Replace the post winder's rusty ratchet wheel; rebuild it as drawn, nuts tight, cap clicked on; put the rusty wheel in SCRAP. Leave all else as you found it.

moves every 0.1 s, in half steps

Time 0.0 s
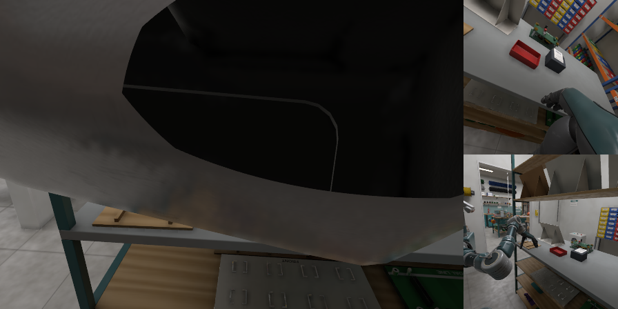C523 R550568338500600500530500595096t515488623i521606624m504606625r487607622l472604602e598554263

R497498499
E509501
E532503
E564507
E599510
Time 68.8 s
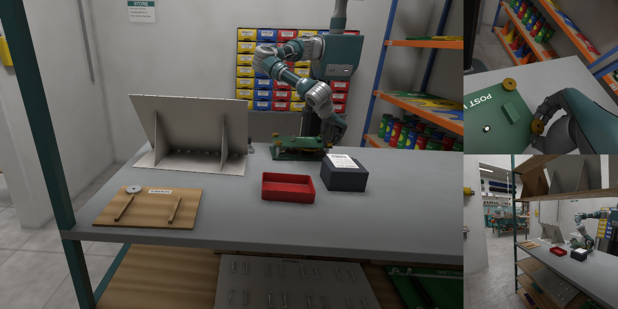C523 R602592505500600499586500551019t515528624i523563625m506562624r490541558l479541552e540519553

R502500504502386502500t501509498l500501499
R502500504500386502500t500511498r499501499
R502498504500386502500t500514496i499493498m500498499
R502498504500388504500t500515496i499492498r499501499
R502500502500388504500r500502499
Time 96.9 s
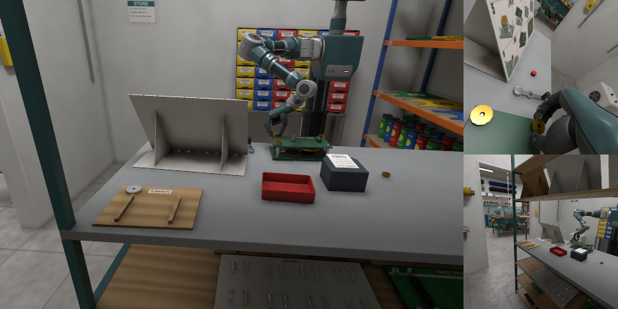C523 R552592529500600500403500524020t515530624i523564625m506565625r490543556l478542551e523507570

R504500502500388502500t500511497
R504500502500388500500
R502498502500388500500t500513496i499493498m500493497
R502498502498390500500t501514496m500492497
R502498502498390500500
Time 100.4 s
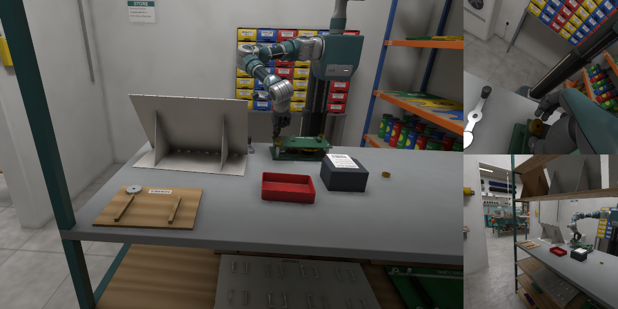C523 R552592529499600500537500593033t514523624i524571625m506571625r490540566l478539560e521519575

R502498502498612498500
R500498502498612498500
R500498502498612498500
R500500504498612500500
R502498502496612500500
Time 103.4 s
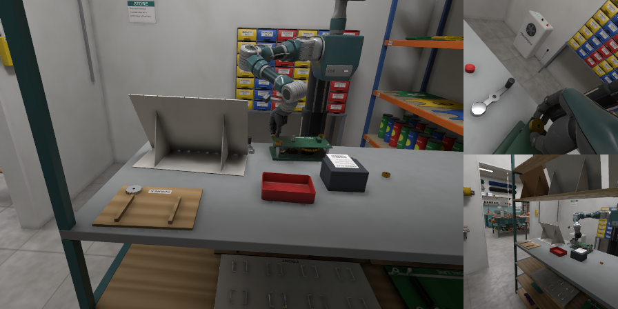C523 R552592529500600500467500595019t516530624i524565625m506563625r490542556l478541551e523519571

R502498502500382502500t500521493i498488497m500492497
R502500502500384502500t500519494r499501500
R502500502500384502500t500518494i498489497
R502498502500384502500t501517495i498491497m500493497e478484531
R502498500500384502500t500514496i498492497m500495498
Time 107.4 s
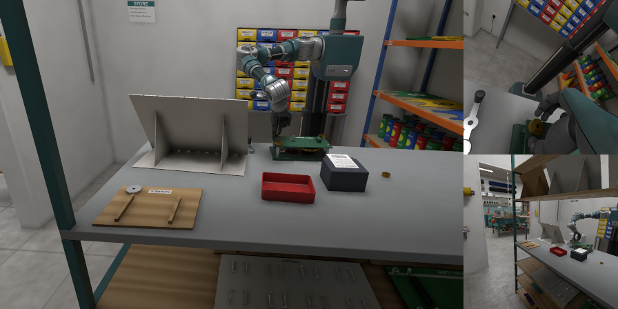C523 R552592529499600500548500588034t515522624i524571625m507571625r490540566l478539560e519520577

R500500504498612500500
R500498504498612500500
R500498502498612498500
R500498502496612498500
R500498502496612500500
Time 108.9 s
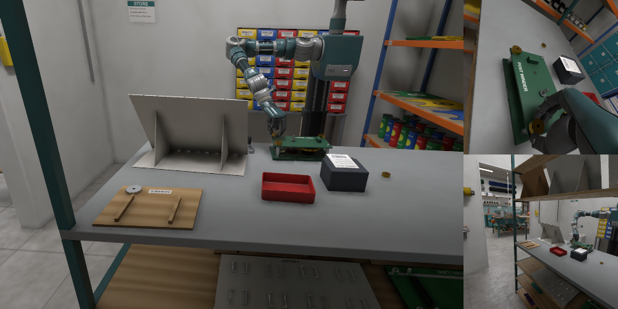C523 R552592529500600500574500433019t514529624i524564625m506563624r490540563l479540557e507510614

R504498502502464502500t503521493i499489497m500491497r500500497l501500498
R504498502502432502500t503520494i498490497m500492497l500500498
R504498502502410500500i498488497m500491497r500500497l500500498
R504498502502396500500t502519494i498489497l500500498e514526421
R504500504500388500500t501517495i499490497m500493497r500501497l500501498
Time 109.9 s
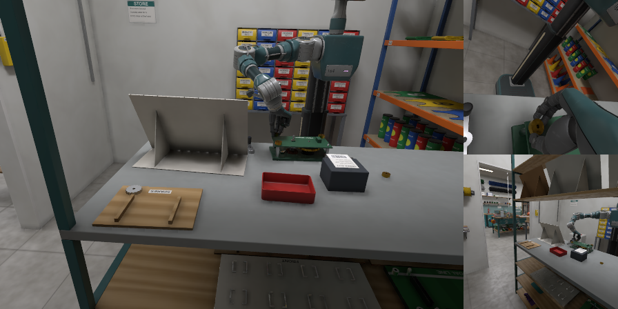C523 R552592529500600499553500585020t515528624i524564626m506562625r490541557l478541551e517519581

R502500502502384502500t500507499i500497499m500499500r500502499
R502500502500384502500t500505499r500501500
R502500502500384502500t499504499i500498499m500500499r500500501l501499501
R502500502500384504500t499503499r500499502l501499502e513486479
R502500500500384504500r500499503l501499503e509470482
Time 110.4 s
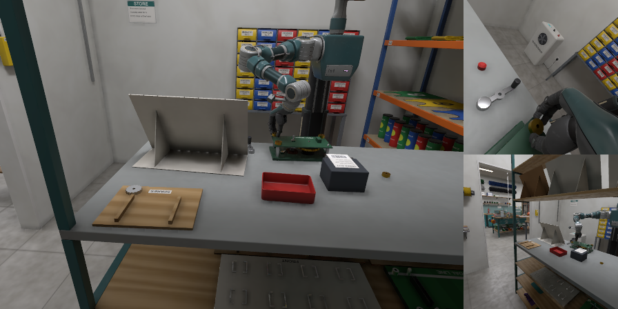C523 R552592529500600500453500588021t515528624i524565625m506563625r490542558l479541552e523519571

R502500500500384502500t499506499i499495499m500498500
R502500500500384500500t500511497i499492498m500495499l500500501
R502500500500384500500t501517495i498488497m500491497r499501499l500500499
R502500500498384502500i499489497r500501498l500501498
R502500500498386502500t502514496i499491497m500493497e465482556
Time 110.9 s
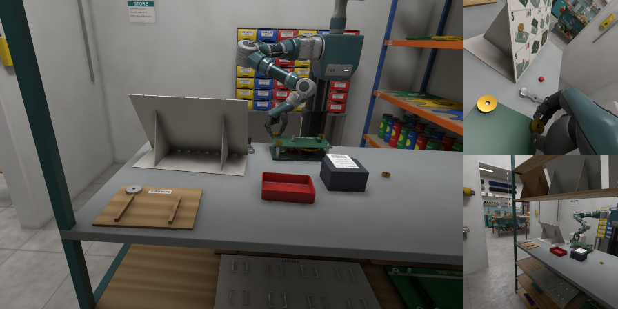C523 R552592529500600500400500504019t513530624i524564625m506563625r490542558l478541553e519515576

R504500500500386500500t503511497i499493498m500495498r500501498l500501498
R504498500500384500500t503509498i499495499m500496499
R504498500500384500500t503508498m500496499r499501498
R504500500500384500500
R504500500500388500500t502507499i499496499m500497499
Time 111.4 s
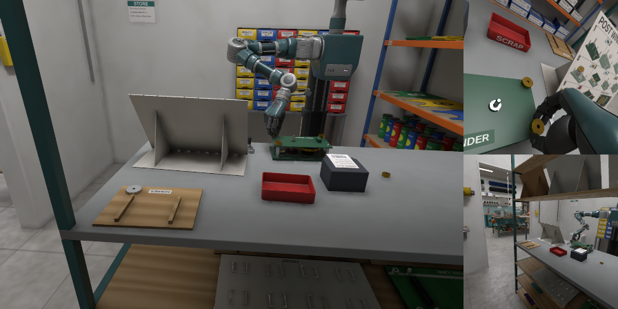C523 R552592529500600501445501416020t514529624i524564626m506563625r490543556l478542551e510512600

R504500502498394500500t502506499
R504500502498404500500t502505499m500498499r500500501
R504500502500418500500t502504499i500497499m500499499l501499501
R506500502500430500500r500499502l501499502
R504500502500438498500r500499502
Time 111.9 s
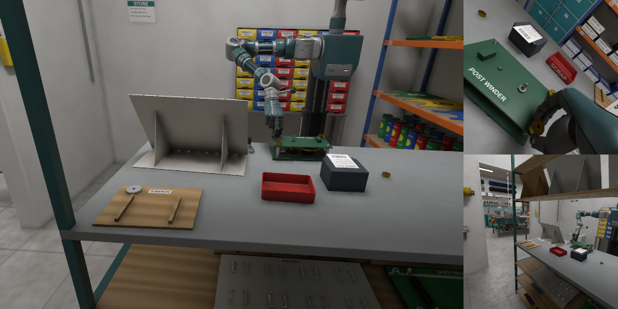C523 R552592529499600501519501402021t514528624i524564625m506563625r490542558l479541552e507511617

R504500502498452498500t501504499r500500501
R504498502498486500500t500501500i500499500m500499500r500501499l500500499
R504498502500524500500t500499500i500501500m500501500
R504498502500552500500t500499500i500502500m500502500
R504500502500566500500t500498500i500503500m500502500
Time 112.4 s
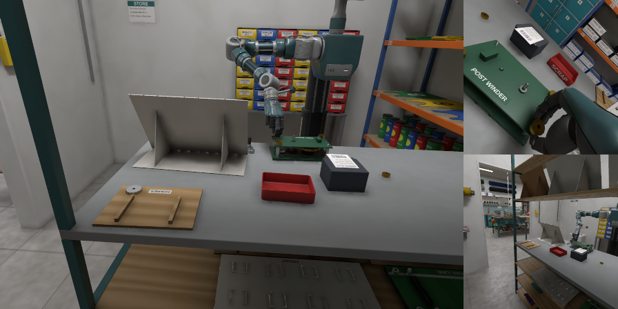C523 R552592529500600500509500400024t514526624i524566625m506565625r490543557l478541552e507511618

R504498500500572500500t500498500i500503500m500502500
R502498500498586500500t500496500i500505500m500505500r500499502l500500502
R502498500498600502500m500506500r500498503l500499504
R502498500498608502500t501498500r500499503l500499503
R502500500500612500500t501499500m500502500r500498504l501498503
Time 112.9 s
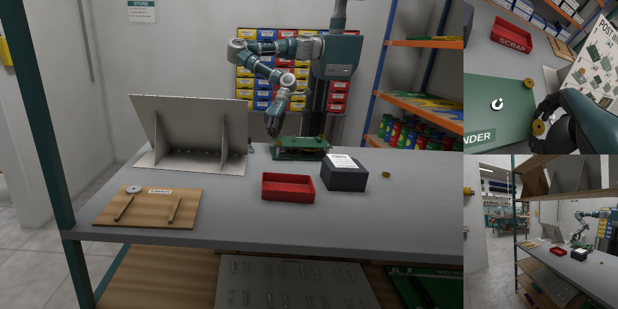C523 R552592529501600499432500427034t514523624i524571625m506572625r490541560l478540555e509513602

R502500500500614500500r500498504l501499503
R502498500502614502500m500499500l501499503
R502498502502614502500r500500502
R502498502502614500500r500500502l500500502e538512428
R502498504502614500500
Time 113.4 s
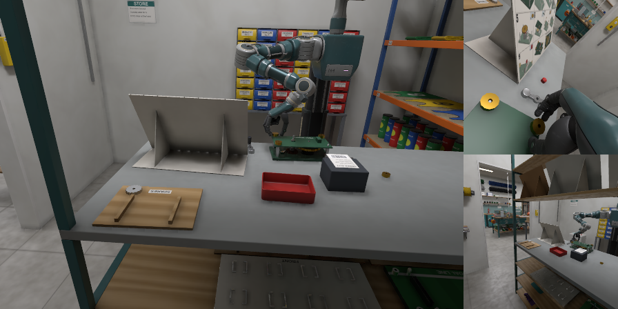C523 R552592529500600499402501520034t515523624i524571625m506571625r490540565l478538559e518518578

R502498502500614500500r500501502e528504455
R502500502500614500500r500501501e522488465
R502498502500612500500
R502496502500612500500e506498490
R502498502500614498500
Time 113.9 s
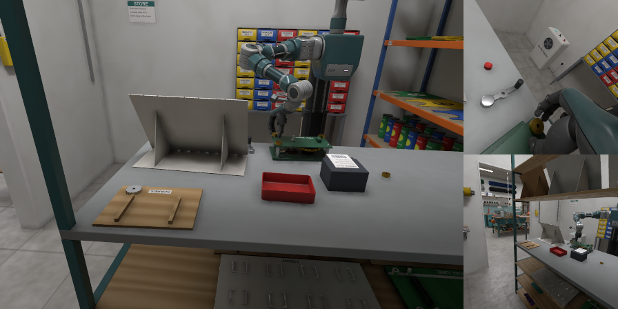C523 R552592529499600499466500594034t515522624i524571625m506571625r490540566l478539560e523517570

R500498502500614498500
R500500504500612498500
R500498502498612500500
R500498502498612500500
R500498502498612498500
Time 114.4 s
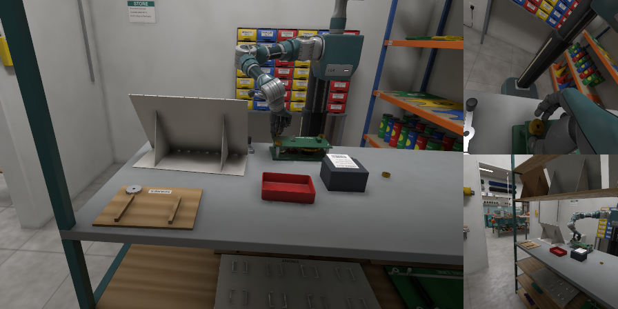C523 R552592529499600500562500579034t515522624i524571625m506571625r490540566l478539560e518519579

R500500502498612498500
R500500504498612500500
R502498502498612500500
R502498502496612500500
R502498502496612500500t500502500i500497500m501498500
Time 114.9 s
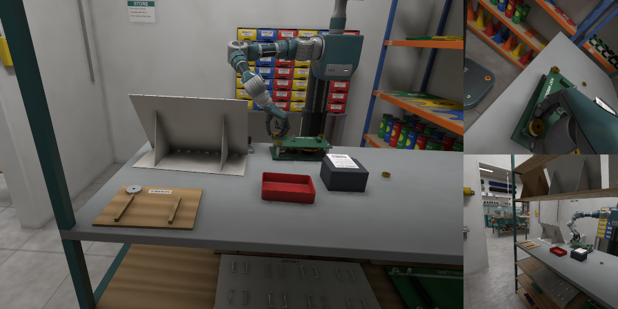C523 R552592529499600501599501489034t515523624i524571625m506571625r490540566l478539560e510515599

R502496504496604500500t500505500i500495500m501496500
R502498504496592500500i500495500m500496500
R502498502496574500500t500504500i500495500m500495500
R504498502498540500500i500498500m500499500
R504498502498514500500t502517495i499491497m500493497r500500498l501501499
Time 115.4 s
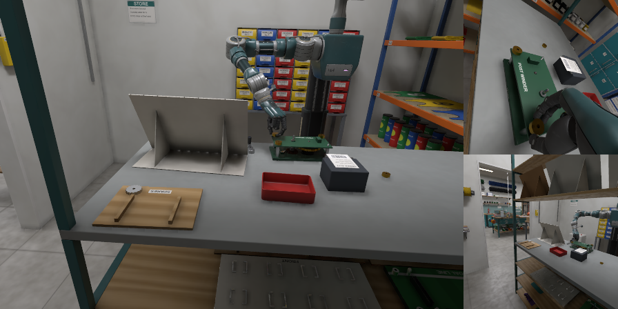C523 R552592529500600500574500433024t515527624i524565626m506566625r490540566l478539559e507510614

Rt504532487i497485494m499486494r500500497l501500497
Rt504536484i497483493m499485493
R504498500500486500500t504532486i497484494m499487494r500500497l501500497
R504498500500454502500t503531487m500486495r500500497l501501497
R504498500500424500500t503528488i498485495m500488495
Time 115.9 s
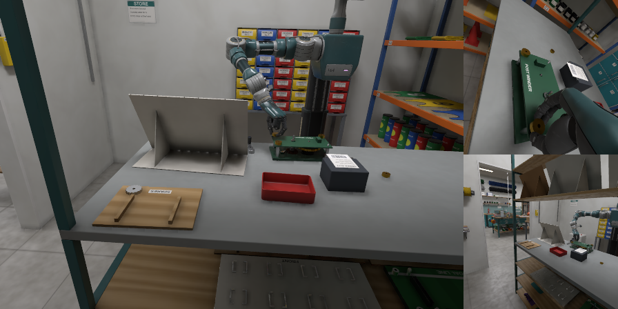C523 R552592529499600500586501449019t515530624i523564625m506564624r490540561l479540555e508511612

R504498500500404500500t502525491i499487496m500490496r500500497l500500498
R504498500502392500500t501521493i499489497m499491497l500500498
R506498500502384500500t500518495i499491498m500493498r500501497l500500498e523522407
R506498502502382500500t500515495i499492498m500494498l500501498
R504498502502382502500t500513496i499494498m500497499r500501498
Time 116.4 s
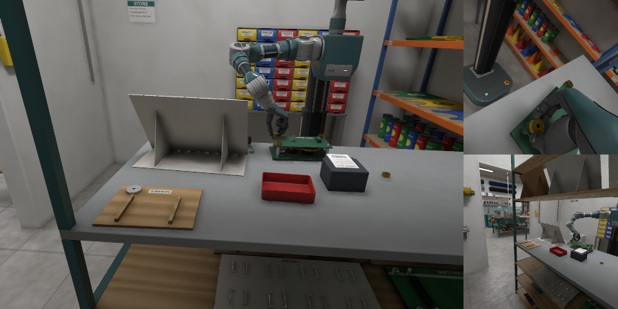C523 R552592529500600499590500543020t515529624i524564625m506564624r490541558l479540552e512517592

R504500504502382502500t500510497i499495499m500498499r500501498l500501499
R504498504502382502500l500501499
R504498504502384502500t500515496i499493498m500496498r499501499
R504500502502384502500t500518495i499491497m500494498r499502499e533498444
R504498502502382502500
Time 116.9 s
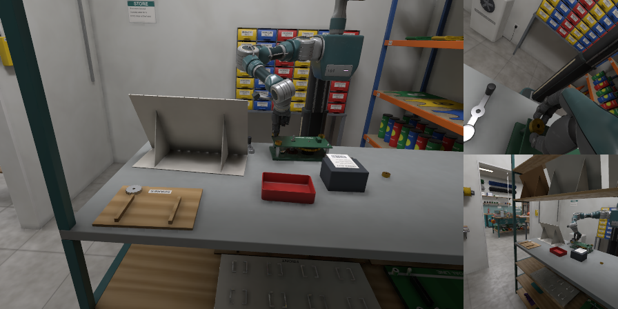C523 R552592529500600499509501600020t515529624i524564625m506564624r490543556l478541551e521519575

R504498502502382502500t500519494i498490497m500493498
R502500504502382502500
R502498502502382502500t500517495
R502498502500382502500i499490497m500494498
R502498502500384502500t500516495e487484517
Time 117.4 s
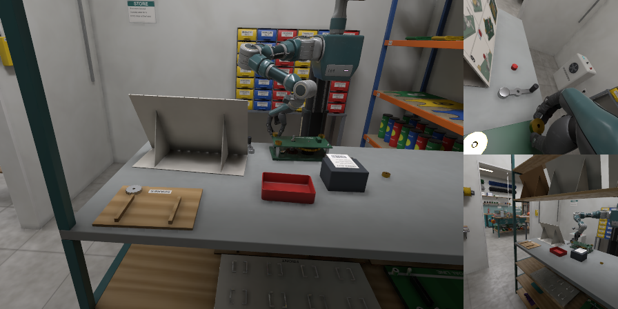C523 R552592529501600500418501557020t515529624i524564625m507564625r490543556l478541551e522517572

R502498502500384502500t500515496i499491498
R502498500500384502500
R502500500500384502500t501514496i498493498
R502500502500384502500t501513496i499494498m499495498
R502498502500386502500t502511497i499495498
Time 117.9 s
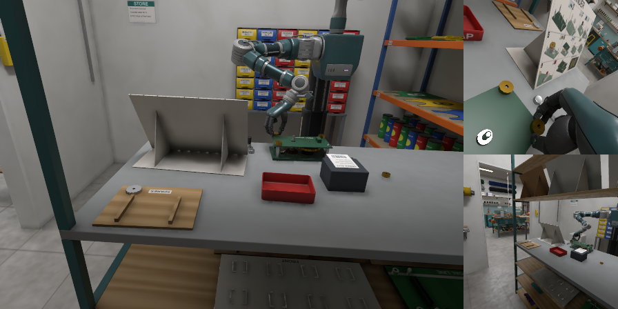C523 R552592529500600500409500458020t513529624i524564625m506564625r490543556l478541551e515514585

R502498502500386500500m500496499
R502500502500384500500t502513497i499494499m500495499
R502498502498390500500t502516495i499492498m500494498
R502500502500398500500t502517495m500493498
R502500502500408500500t501515496m500494498e496498576
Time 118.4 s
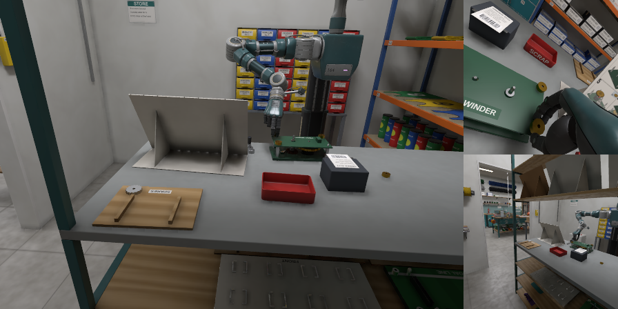C523 R552592529499600501484501401020t514529624i524564625m506564625r490543556l478541551e508511612

R502500502500422500500t501513497i499493498
R502500500498434498500t501512497m500495498
R502500500500438498500t501511497i499494498
R502498500498460500500t501506498i499497499m500498499
R504498500498498500500t500501500i500501500m500500501
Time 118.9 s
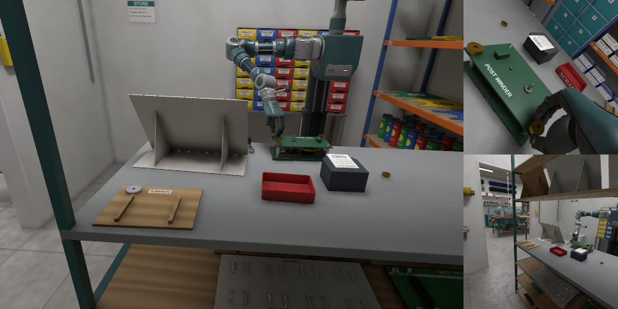C523 R552592529500600500532500405021t514528624i524563625m506564625r490543556l478541551e507511619

R504498502500534500500t499500500m500501500
R504500502500556500500t500499500i500502500m500502500
R504500502500566500500t501499500i500502500m500503500
R502498502500576500500t501498500i500503500m500503500
R502498500500590500500t500496500i500506500m500505500r500498504l500500502
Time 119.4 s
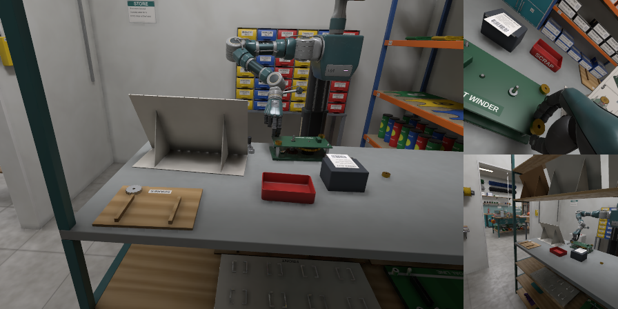C523 R552591529501600500477500403027t514526624i524567625m506568625r490543556l478541551e507512614

R502500500500602502500t501496500r500499503l500499503
R504500500500608502500m500502500r500498507l501498506e519508391
R504498500500612500500r500500504
R502498500500612500500r500500504l500500503
R502500502502612502500r500500502l500500502
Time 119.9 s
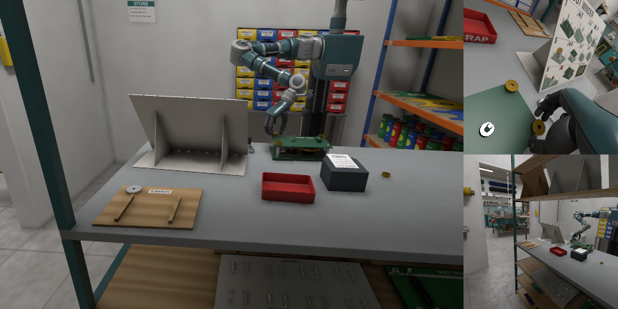C523 R552591529501600499407500464034t515522624i524571625m506571625r490542563l478540557e513514589

R502500504502612502500r500500502l500500502e540510414
R504498502502614500500
R502498502502614500500r500499501
R502500504502612498500r500499501l501500501e526510461
R502500504500612498500e519498471
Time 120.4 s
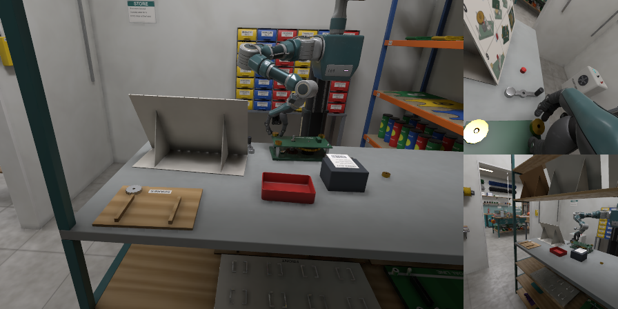C523 R552592529500600500420500560034t515522624i524571625m506571625r490541565l479539559e522517572

R504498502500612498500r500499501
R504498502500612500500
R502498502500612500500
R500498502498612498500
R500498502498610498500
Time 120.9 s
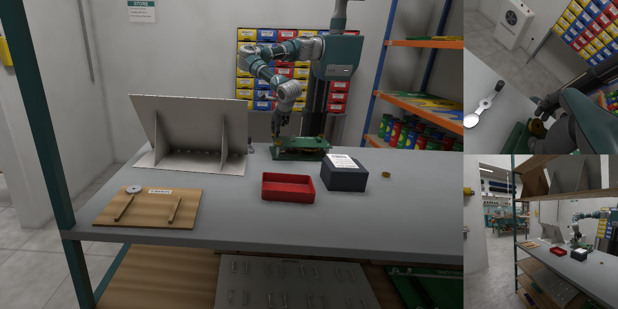C523 R552591529500600500509500600034t515522624i524571625m506571625r490540566l479539560e522519572

R500500504498610500500e476498537
R502500504498612500500
R502498502498612498500
R500498502498610498500
R500498502498610500500
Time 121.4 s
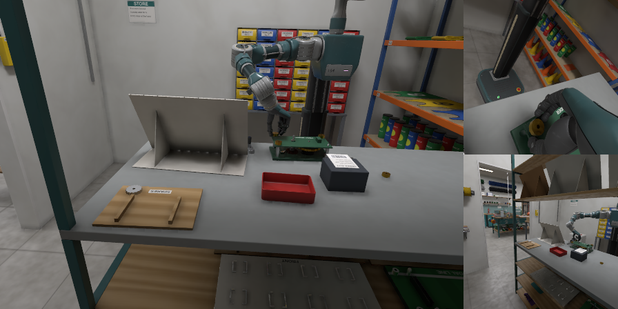C523 R552591529499600501589500546034t515522624i524571625m506571625r490540566l479539560e514518586

R502498502496612500500
R502498504496612500500
R500498504496608500500t500504500i500496500m500496500
R502498502496600500500t500505500i500495500m500495500
R502498502496592500500i500495500m500495500
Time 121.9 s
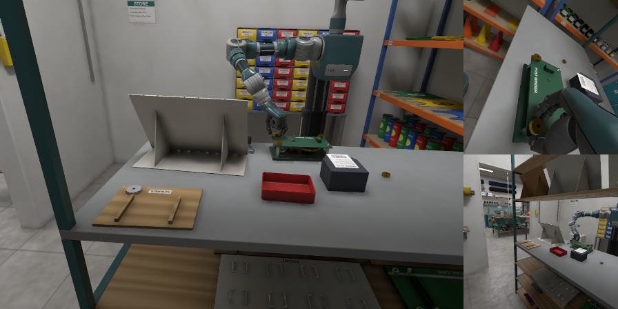C523 R552591529499600501589501454026t515526624i524568625m506567625r490540566l479539560e508512608

R504498502496564498500t500504500i500495500m500496500
R504498504498528498500t500508498i499496499m500496499
Rt502526491i498488496m500488495r500501498l500500498
Rt505539481i497481492m499481490r500500497
Rt504535484i498483494m499483492r500500497l501500497
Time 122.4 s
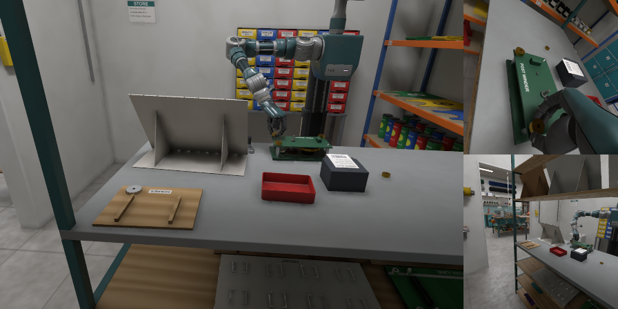C523 R552592529500600500577500437018t515531623i524564625m505564624r490540564l479539558e507510613

R504498502500472502500t504532486r500500497
R504498500500436502500t503530488i497485495m500486494r500500497l501500498
R506498500500408500500t503525491i497487496m501488496r500500497l500500498
R506498502500394500500t502520493i498490497m501491497r500500497l500500498
R504498502502388500500t501515495i498492498m501493498l500500498
